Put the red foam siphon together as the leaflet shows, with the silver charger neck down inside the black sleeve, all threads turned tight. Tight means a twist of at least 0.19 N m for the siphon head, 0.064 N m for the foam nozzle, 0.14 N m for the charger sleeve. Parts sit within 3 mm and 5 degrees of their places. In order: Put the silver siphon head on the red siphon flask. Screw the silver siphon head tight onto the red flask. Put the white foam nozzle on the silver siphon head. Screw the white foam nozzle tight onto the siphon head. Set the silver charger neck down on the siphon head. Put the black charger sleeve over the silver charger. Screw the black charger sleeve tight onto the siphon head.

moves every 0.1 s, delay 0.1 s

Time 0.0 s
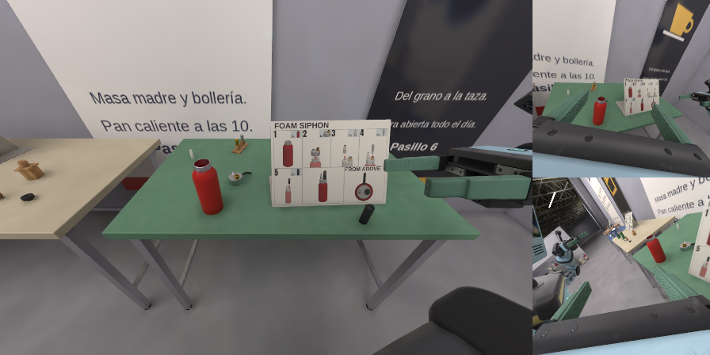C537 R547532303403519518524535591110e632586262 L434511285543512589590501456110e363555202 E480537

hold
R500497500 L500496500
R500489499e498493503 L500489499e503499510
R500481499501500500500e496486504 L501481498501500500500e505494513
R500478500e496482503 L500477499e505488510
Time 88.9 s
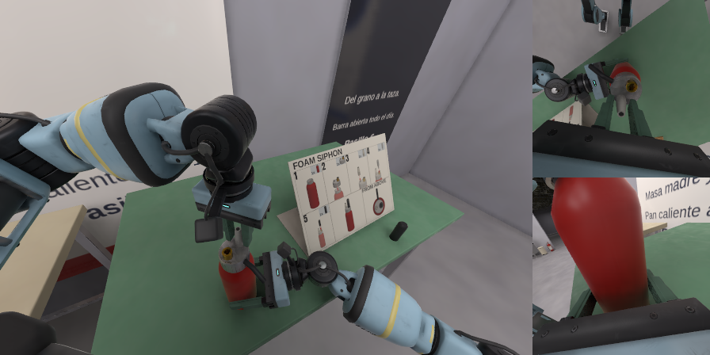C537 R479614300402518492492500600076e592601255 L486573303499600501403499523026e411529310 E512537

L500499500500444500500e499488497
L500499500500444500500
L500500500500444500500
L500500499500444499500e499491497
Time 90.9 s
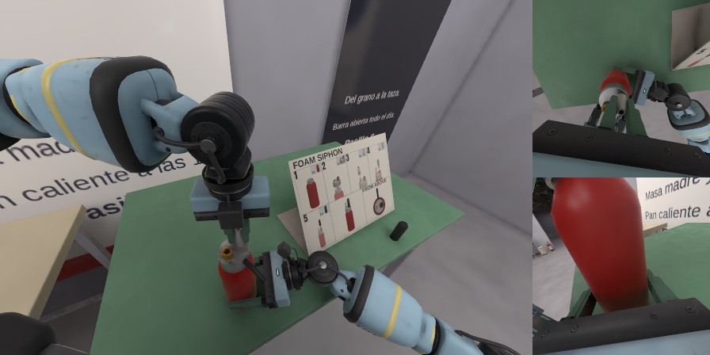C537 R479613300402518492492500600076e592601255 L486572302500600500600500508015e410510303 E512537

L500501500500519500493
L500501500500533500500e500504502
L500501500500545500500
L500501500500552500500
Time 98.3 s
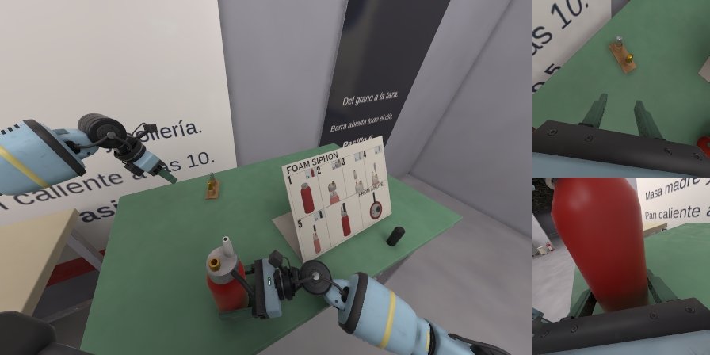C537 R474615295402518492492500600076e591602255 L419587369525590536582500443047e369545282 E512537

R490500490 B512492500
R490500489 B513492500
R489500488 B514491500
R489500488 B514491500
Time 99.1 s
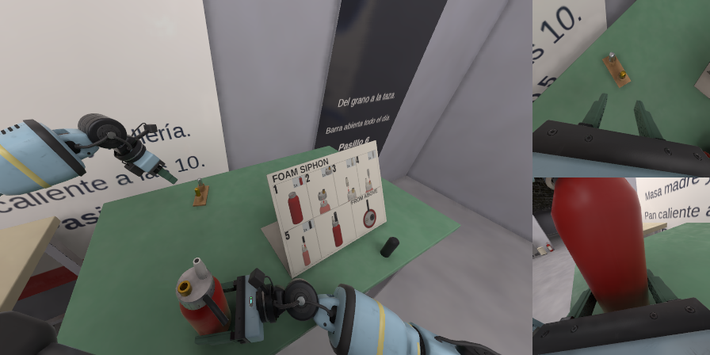C537 R463615284402518492492500600076e587603257 L419587369525590536582500443047e370545282 E512537

R490499489e497500506 B512492500
R491499490e497499506 Le499498500 B512493500
R491499491e496499505 B511493500
R492499492e495498503 B510493500
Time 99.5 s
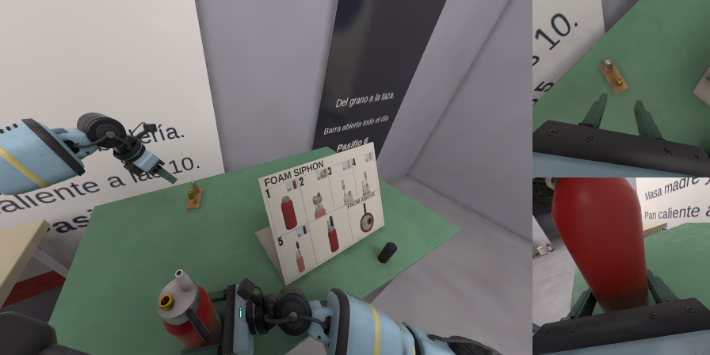C537 R459614279402518492492500600076e585602259 L419586368525590536582500443047e370543282 E512537

R493499493e496499503 B509494500
R494499493e497498504 B508495500
R494499494e497499503 B507496499
R495499495e497499502 B506496499
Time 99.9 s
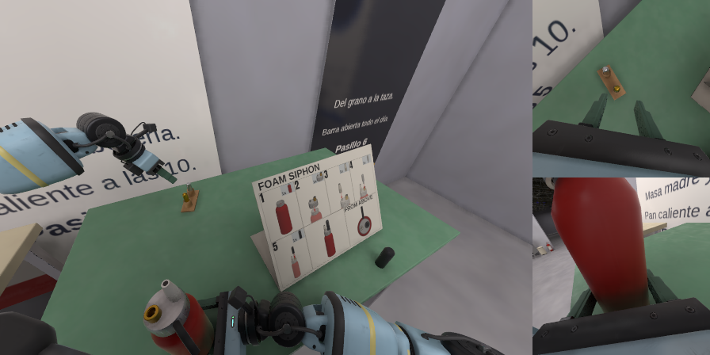C537 R456614276402518492492500600076e583602259 L419586368525590535582500443047e369544282 E512537

R497499496e498499502 B504497500
R498499498e499499502 B503498500
Re499499501
hold
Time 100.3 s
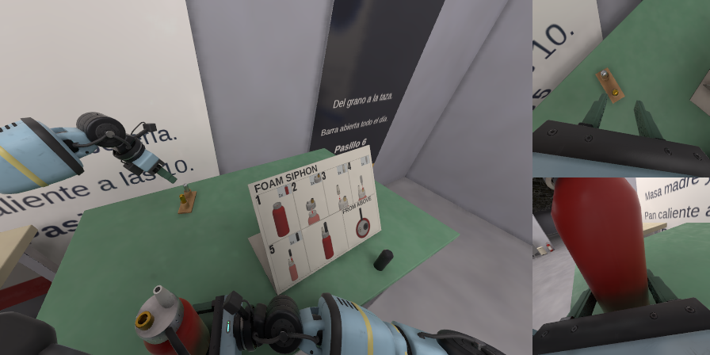C537 R454614275402518492492500600076e582602260 L419586368525590536582500443047e369543282 E512537

hold
hold
hold
R500500500 L496503511
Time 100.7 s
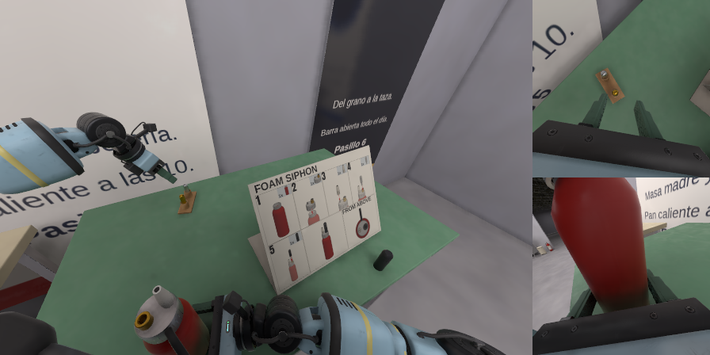C537 R454614275402519492492500600076e582602260 L419586368525590536582500443047e369544282 E512537

L492507522
L491515531500499500500
L492522535
L496529528
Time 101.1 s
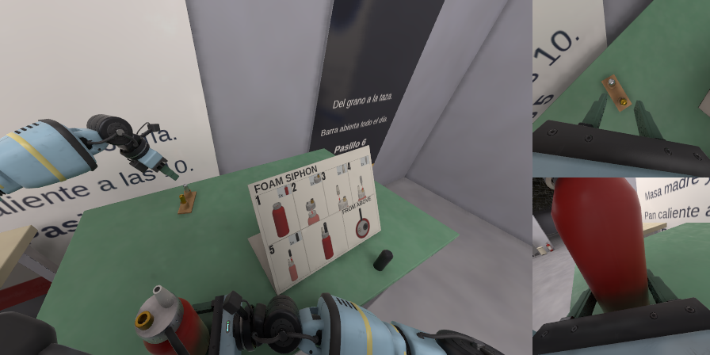C537 R454614275402518492492500600076e582602260 L416591379525590535582500443047e373545287 E512537

L500531517
L502526508
L502518504
L502509502
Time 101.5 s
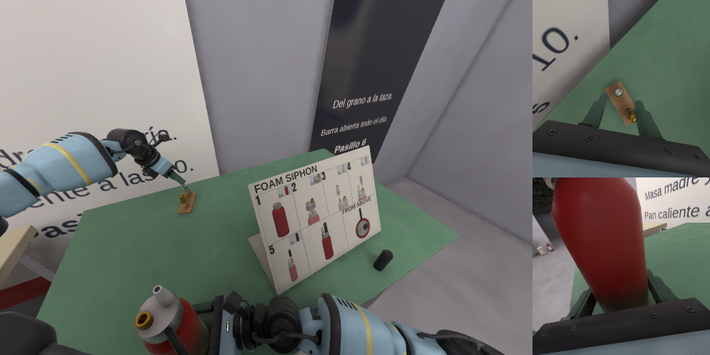C537 R454614275402518492492500600076e582602260 L416603386525590536582500443047e380550293 E512537

hold
hold
hold
L500509503500500499496
L500519506500500499490
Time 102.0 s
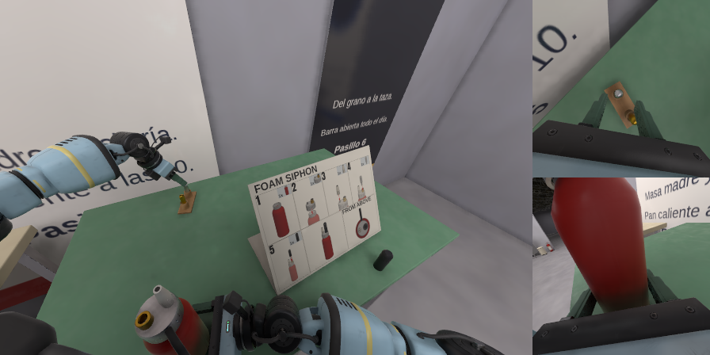C537 R454614275402518492492500600076e582602260 L416604386524590536582500443047e380550293 E512537

L502525508
L504524509500499500497
L504519508
L504513505
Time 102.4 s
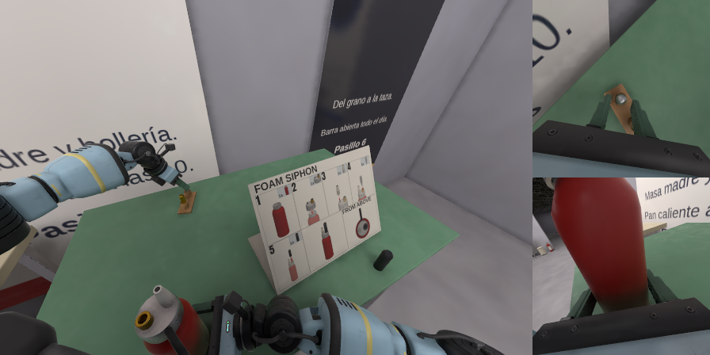C537 R454614275402518492492500600076e582602260 L417613389525590536583499444034e384554296 E512537

L502507502
hold
hold
L500500500500500500477
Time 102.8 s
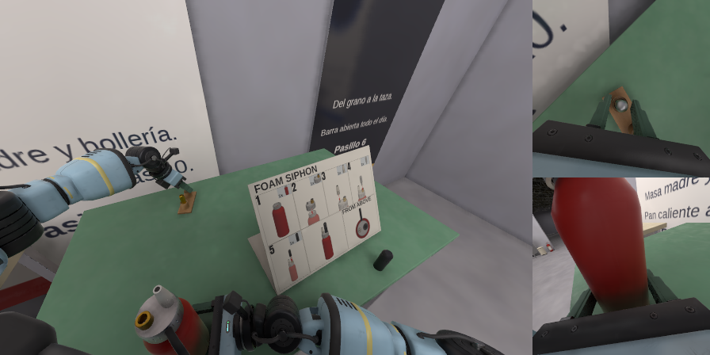C537 R454614275402518492492500600076e582602260 L418617390525590536583500444034e386556297 E512537

hold
hold
hold
hold
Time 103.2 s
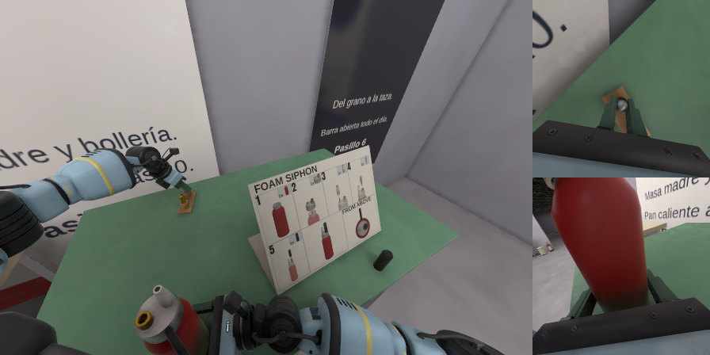C537 R454614275402518492492500600076e582602260 L418617390525590536583500444017e386556297 E512537

hold
L500489500500500500494
L500478500
L500466498500502500500
L501460494500505501500e493481497
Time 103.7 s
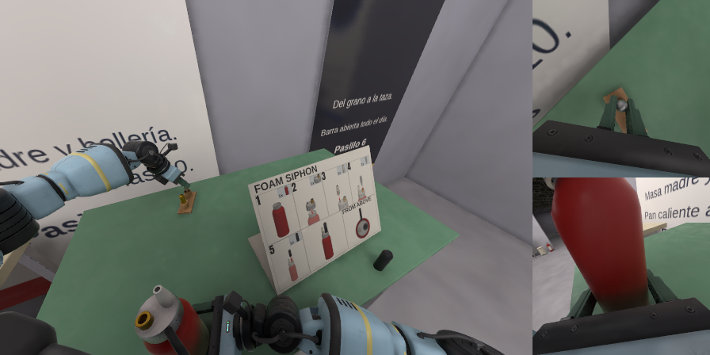C537 R454614275402518492492500600076e582602260 L418611390525590536583500444017e385554297 E512537

L503457484499513501500e490479495
L504458474498521502500
L505462466499528501500
L506465462499532500500
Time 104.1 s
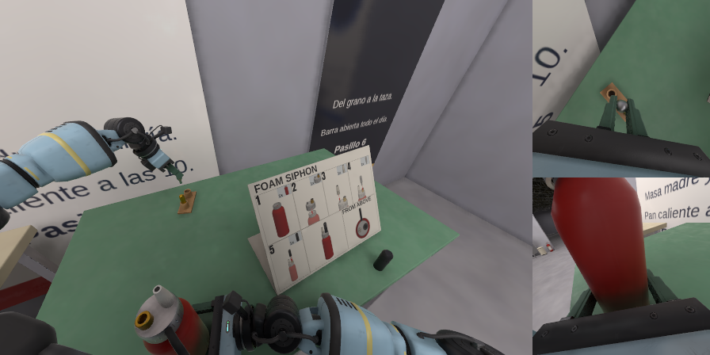C537 R454614275402518492492500600076e582602260 L419592382530591529567501426017e381546294 E512537

L505471465500530499500
L505477472500525499500
L503484480500517499500
L502490487500511498500
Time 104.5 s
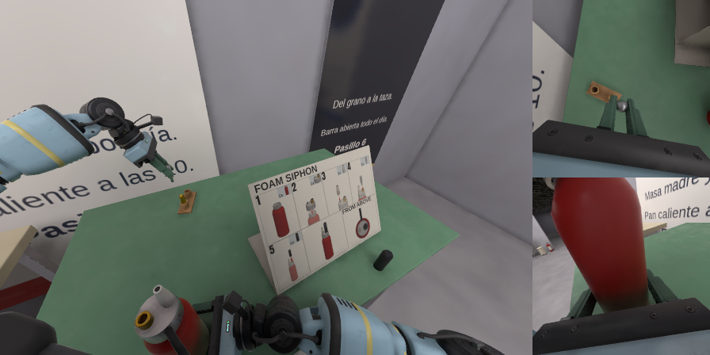C537 R454614275402518492492500600076e582602260 L421580368540590514531501405017e375543289 E512537

L501496493500506499500
L501499498
hold
hold
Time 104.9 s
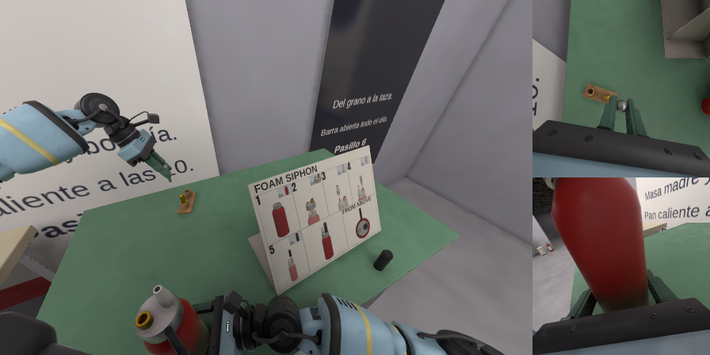C537 R454614275402518492492500600076e582602260 L422579366542590512526500403017e375543288 E512537

hold
R501500501 B499501500
R502500502 B498501500
R503500503 B497502500
R504500504 B496503500
R505500505 B494504500
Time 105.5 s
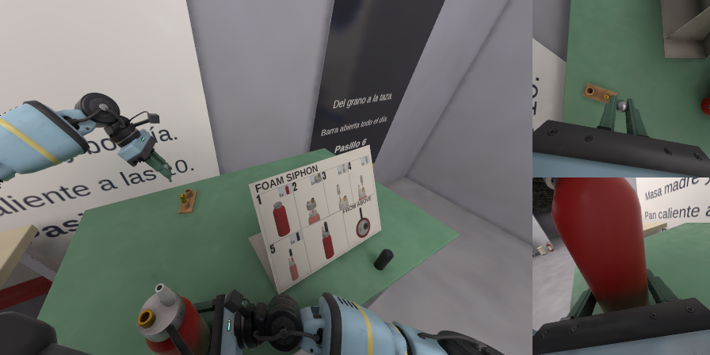C537 R455614276402518492492500600076e583602259 L422579366542590512526500403017e374543288 E512537

R506500506 L499500500 B493504500
R507500507 B492505500
R508500508 B491506500
R509500509 B490507501
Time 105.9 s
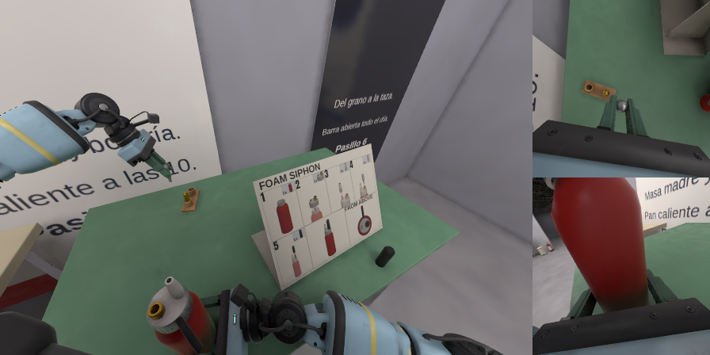C537 R458614278402518492492500600076e584602259 L422579366542590512526500403017e375543288 E512537

R509500510 B489507501
R510500510 B488508500
R510500511 B487508500
R510500511 B487508500
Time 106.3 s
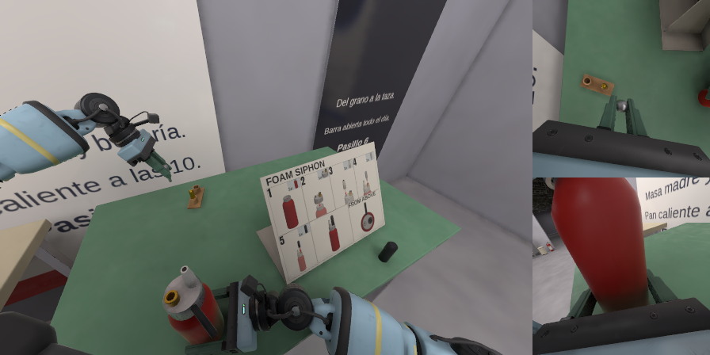C537 R462614282402518492491500600076e586602257 L422579366542590512526500403017e375543288 E512537

R511500511 B487509500
R512500511 B487509500
R512500512 B486509501
R511500512 B486509501
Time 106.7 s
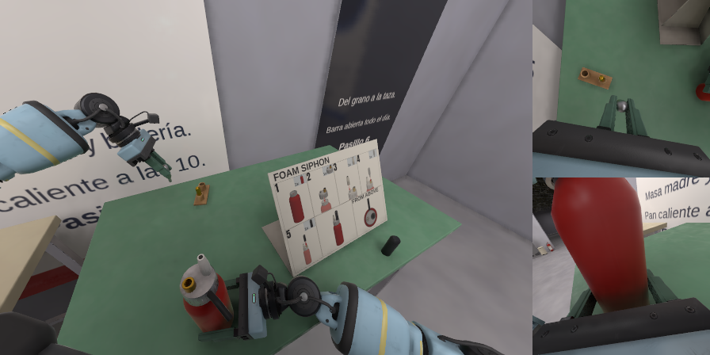C537 R467614287402518491491500600076e589603256 L422579366542590512526500403017e375543288 E512537

R511500512 B486509500
R511500512 B487509500
R511500512 B487509501
R510500511 B487508501
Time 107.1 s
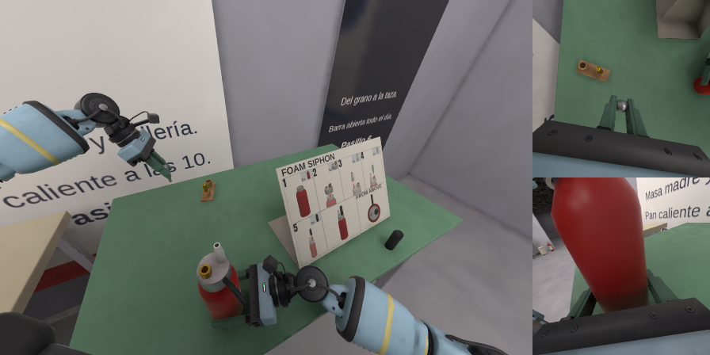C537 R473614293402518491491500600076e590602255 L422579366542590512526500403017e374543288 E512537

R509500510 B488508500
R509500509 B489507500
R508500509 B489507500
R507500508 B490506500
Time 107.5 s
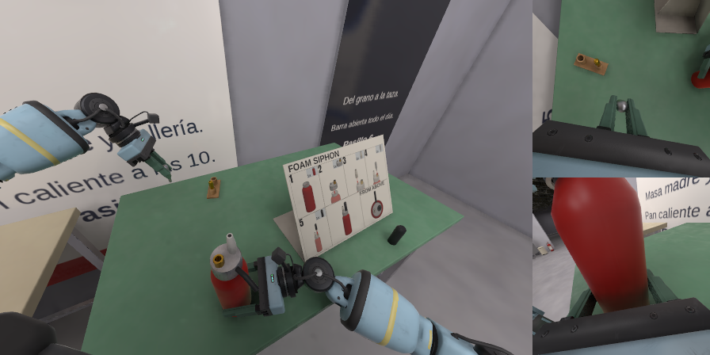C537 R477614297402518492491500600076e591602254 L422579366542590512526500403017e374543288 E512537

R507500507 B492506500
R506500506 B493505500
R505500506 B494504500
R504500505 B495503501
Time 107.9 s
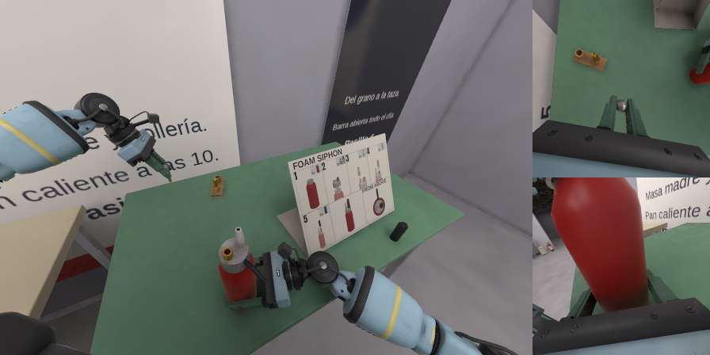C537 R480614300402518492491500600076e592601255 L422579366542590512526500403017e375543288 E512537

R503500504 B496503501
R502500503
B499501499
hold
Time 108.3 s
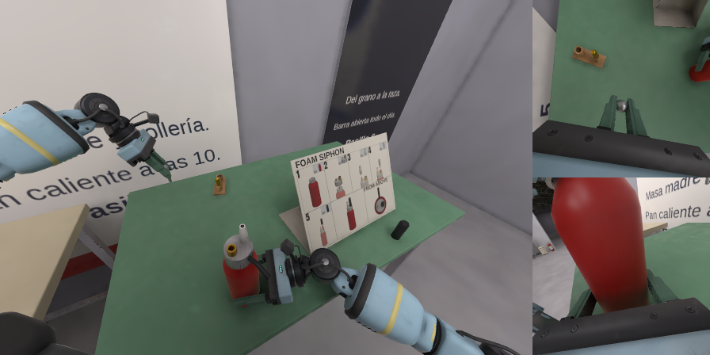C537 R481614301402518491491500600076e593601255 L422579366542590512526500403017e375543288 E512537

hold
hold
R500500500 L506497491
L512494480
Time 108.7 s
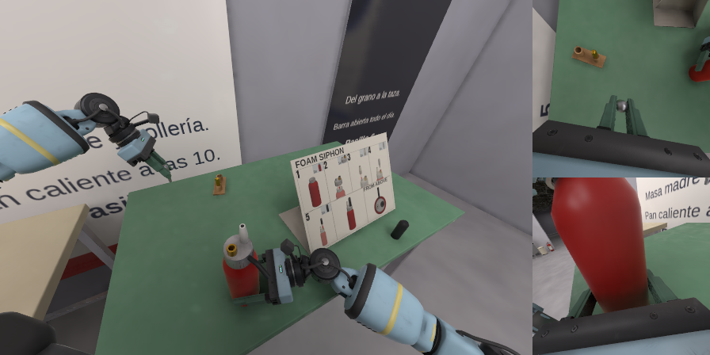C537 R481614301402518492492500600076e593601255 L422579366542590512526500403017e374543287 E512537

L518489468
L524487459
L528485453
L529485451
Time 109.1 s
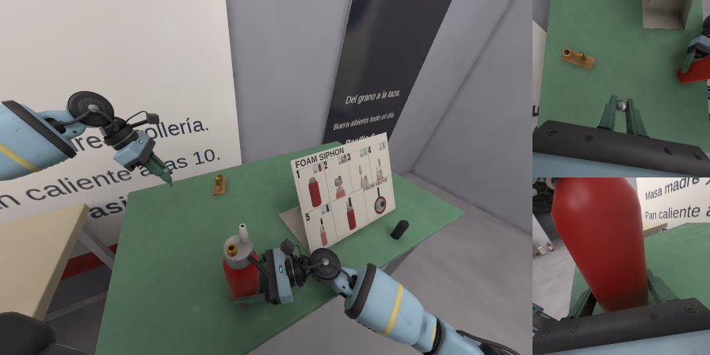C537 R481614301402518492492500600076e593601255 L429575354542590512526501404017e369542282 E512537

L529485451
L529485451
L529485451
L530484451
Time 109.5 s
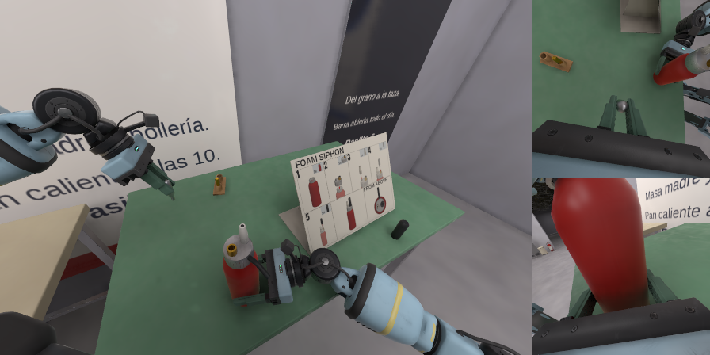C537 R481614302402518492492500600076e593601255 L443567330542590512526501404017e365540275 E512537

L529484452e500489501
L529485452
L529486454
L529488457
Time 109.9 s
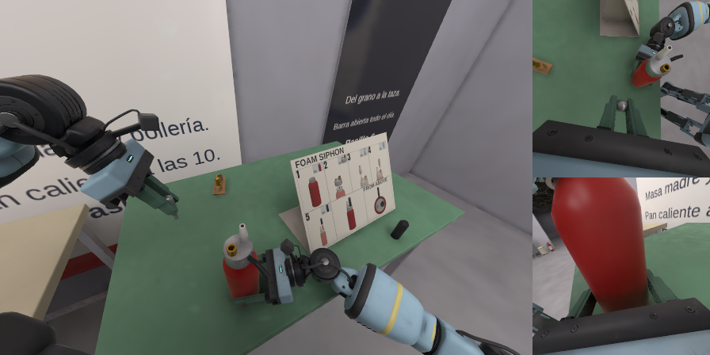C537 R481614301402518492492500600076e592601255 L455562312542590512526501404017e365537276 E512537

L528493466
L527499477
L522503490
L515506499
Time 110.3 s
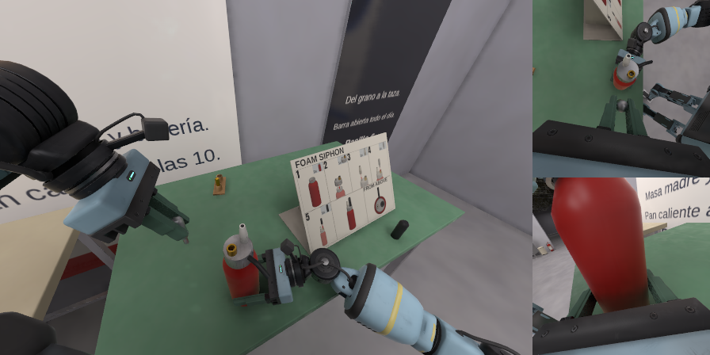C537 R481614302402518492492500600076e592601255 L467559297542590512526501404017e371533283 E512537

L507504501
hold
hold
hold
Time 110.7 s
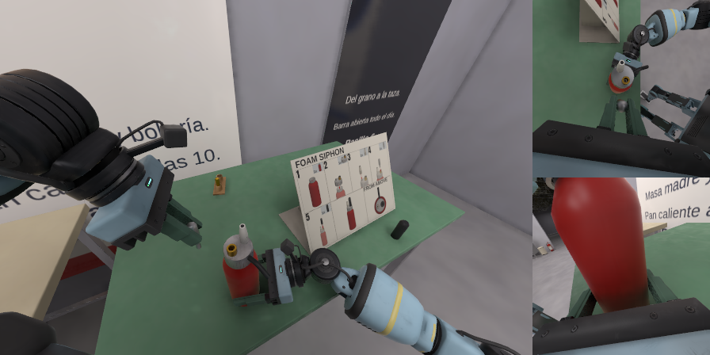C537 R481614301402518492492500600076e593601255 L471560297542590512526500403017e374533287 E512537

L510500502
L521501503499500500500
L528501504
L529501504e528491521
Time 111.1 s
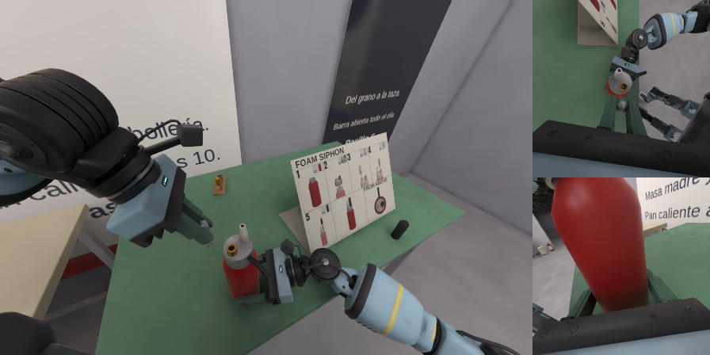C537 R481614301402518492492500600076e592601255 L478560298542590511526499403017e381532293 E512537

L521504503
L510507501
L503506501
hold
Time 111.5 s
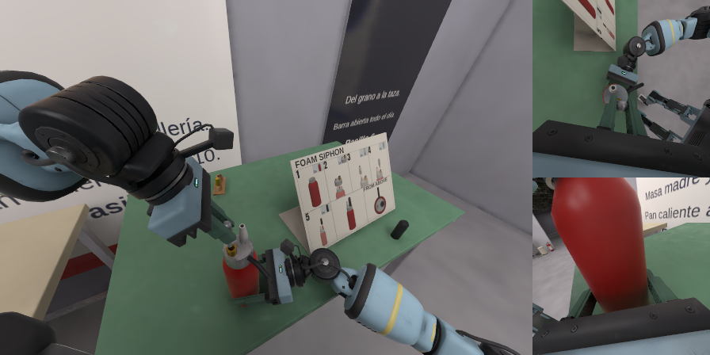C537 R481614301402518492492500600076e592601255 L484562299542590511526500403017e386530297 E512537

hold
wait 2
L500502499
L500504499
L500504500
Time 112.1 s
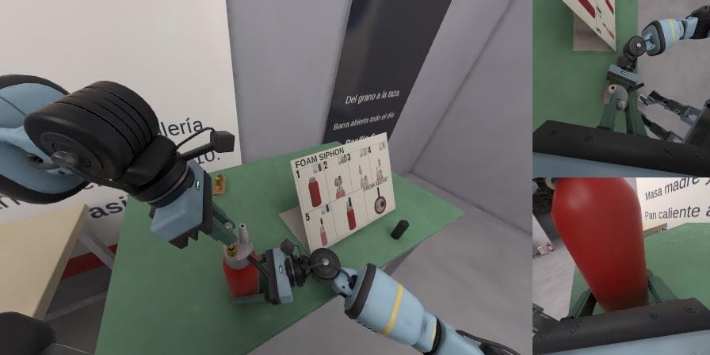C537 R481614301402518492492500600076e593601255 L484564299542590511526500403017e386531297 E512537

L500504500
L500504500
L500504500
L500504500
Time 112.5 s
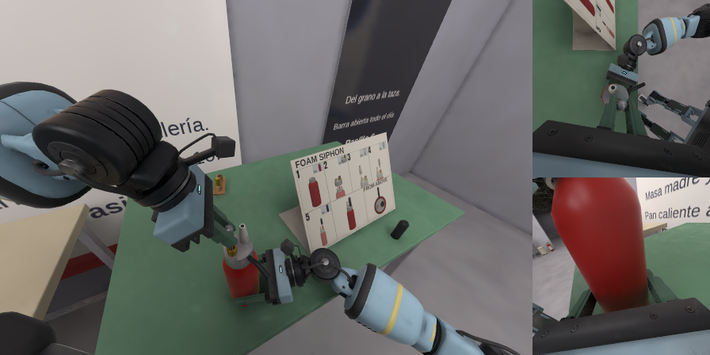C537 R481614301402518492492500600076e593601255 L484565299542590511526500403017e386532298 E512537

L500504500
L500503500
L500503500
hold
